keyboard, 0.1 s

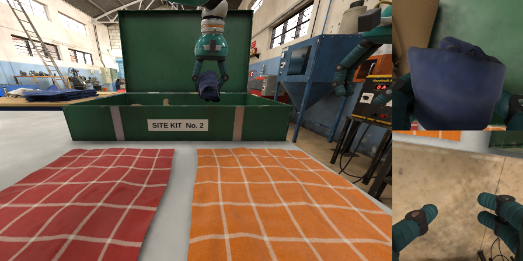R 339 26 294, 0 98 18, -18 -18 97, 44, tips 0 -31 146, 12 30 146, -12 30 147. L 40 33 459, -1 99 14, 100 1 1, 17, tips 0 17 146, 12 -17 147, -12 -17 147. Base. Head 0 20. Camera 171, 0 34 94, 100 0 0

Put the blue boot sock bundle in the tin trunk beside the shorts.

L> d1 f2 x2
